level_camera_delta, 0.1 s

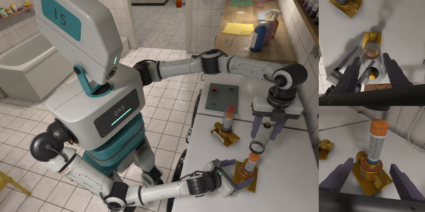R 271 785 392, 79 47 40, 46 0 -89, 87. L 322 590 430, 0 100 1, 97 0 -23, 53. Base. Camera 1702, -7 69 72, 100 10 0

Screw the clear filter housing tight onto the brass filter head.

R500499500500500500500 L491506485499488500487
